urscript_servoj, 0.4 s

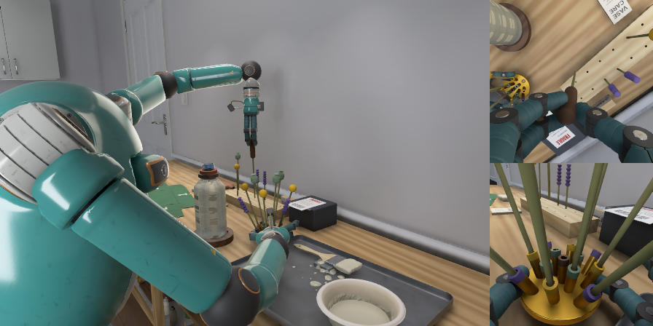R joints 58 16 -63 75 112 -11 13, 478 217 35, 26 94 -21, 96 -23 14, 87, tips 0 -53 149, 12 76 146, -12 27 147. L joints 102 92 -77 87 -72 95 87, 474 432 277, -1 -6 -100, 39 92 -6, 4, tips 0 10 145, 12 -12 146, -12 -11 146. Torso joints 456. Base. Camera 211 -711 447, 20 96 -21, 98 -21 -3
servoj([1.0054, 0.2877, -1.0958, 1.3088, 1.9467, -0.1877, 0.2346]) # right
rq_move(79) # right
set_thumb([0.000, -0.053, 0.149]) # right
set_index([0.012, 0.076, 0.146]) # right
set_middle([-0.012, 0.027, 0.147]) # right
servoj([1.7796, 1.6015, -1.3457, 1.5221, -1.2494, 1.6585, 1.5123]) # left
rq_move(246) # left
set_thumb([0.000, 0.010, 0.145]) # left
set_index([0.012, -0.012, 0.146]) # left
set_middle([-0.012, -0.011, 0.146]) # left
set_torso([0.456])
set_base([0.000, 0.000, 0.0000])

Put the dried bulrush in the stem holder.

servoj([1.0208, 0.2957, -1.1128, 1.3141, 1.9437, -0.1760, 0.2539]) # right
rq_move(111) # right
set_thumb([0.000, -0.049, 0.149]) # right
set_middle([-0.012, 0.016, 0.143]) # right
servoj([1.8725, 1.4994, -1.3702, 1.7027, -1.2213, 1.6204, 1.7952]) # left
rq_move(255) # left
set_thumb([0.000, -0.015, 0.130]) # left
set_index([0.012, 0.009, 0.136]) # left
set_middle([-0.012, 0.009, 0.137]) # left
set_torso([0.455])
